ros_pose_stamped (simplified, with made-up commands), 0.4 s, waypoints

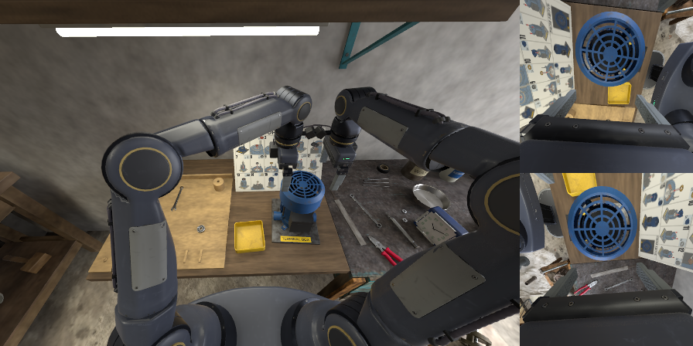R 442 -233 1162, 0 0 -100, 100 0 0, 110. L 442 -87 1162, 0 0 -100, -100 0 0, 110. Base. Camera 53 -4 1575, 69 -2 -73, -3 -100 0
right_pose: {position: {x: 0.4423, y: -0.2329, z: 1.1621}, orientation: {x: 0.709, y: 0.705, z: -0.001, w: 0.000}}
right_gripper: {position: 0.1100}
left_pose: {position: {x: 0.4422, y: -0.0873, z: 1.1617}, orientation: {x: 0.707, y: -0.707, z: 0.000, w: 0.001}}
left_gripper: {position: 0.1100}
base: {forward: 0.0000, left: 0.0000, turn_left: 0.000}

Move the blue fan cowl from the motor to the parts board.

right_pose: {position: {x: 0.4407, y: -0.2348, z: 1.0685}, orientation: {x: 0.706, y: 0.708, z: 0.000, w: 0.001}}
left_pose: {position: {x: 0.4404, y: -0.0890, z: 1.0677}, orientation: {x: 0.707, y: -0.707, z: 0.001, w: 0.001}}
base: {forward: -0.0002, left: -0.0001, turn_left: 0.000}
